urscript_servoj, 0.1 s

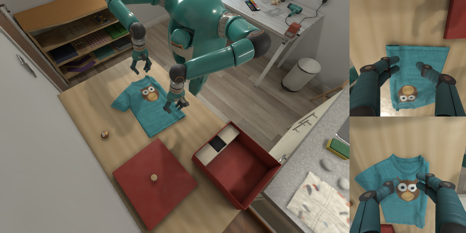R joints 105 42 -82 101 -83 83 93, 434 -33 109, 9 -3 -100, -97 21 -10, 34, tips 0 -26 145, 12 25 147, -12 25 146. L joints 113 71 -108 96 -71 68 28, 498 282 109, 8 -1 -100, 97 -22 8, 34, tips 0 26 146, 12 -25 147, -12 -25 146. Torso joints 486. Base. Camera 821 573 799, -37 -32 -87, -68 74 1
servoj([1.8305, 0.7257, -1.4390, 1.7592, -1.4520, 1.4484, 1.6155]) # right
rq_move(185) # right
set_thumb([0.000, -0.026, 0.145]) # right
set_index([0.012, 0.025, 0.147]) # right
set_middle([-0.012, 0.025, 0.146]) # right
servoj([1.9671, 1.2422, -1.8934, 1.6757, -1.2307, 1.1941, 0.4832]) # left
rq_move(186) # left
set_thumb([0.000, 0.026, 0.146]) # left
set_index([0.012, -0.025, 0.147]) # left
set_middle([-0.012, -0.025, 0.146]) # left
set_torso([0.486])
set_base([0.000, 0.000, 0.0000])

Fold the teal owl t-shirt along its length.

servoj([1.8181, 0.7138, -1.4280, 1.6385, -1.4122, 1.4703, 1.5015]) # right
rq_move(186) # right
set_index([0.012, 0.026, 0.147]) # right
servoj([1.9611, 1.1449, -1.8970, 1.5139, -1.1629, 1.2482, 0.4057]) # left
set_thumb([0.000, 0.027, 0.145]) # left
set_index([0.012, -0.026, 0.147]) # left
set_middle([-0.012, -0.025, 0.147]) # left
